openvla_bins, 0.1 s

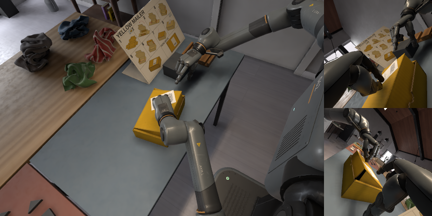R 95 -136 894, -32 78 53, -66 21 -72, 65, tips 17 -9 123, 29 101 125, 6 44 75, -13 40 67. L 8 -4 802, -6 12 99, 29 95 -9, 0, tips 12 -38 123, 24 -49 123, 6 -44 67, -13 -42 59. Base. Camera 794, -10 -55 -83

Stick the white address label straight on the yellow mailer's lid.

129 128 132 129 128 125 173 128 128 128 128 128 128 128 128 128 128 128 128 128 128 128 128 128 128 0 130 119 123 127 137 122 128 128 128 128 128 127 128 128 128
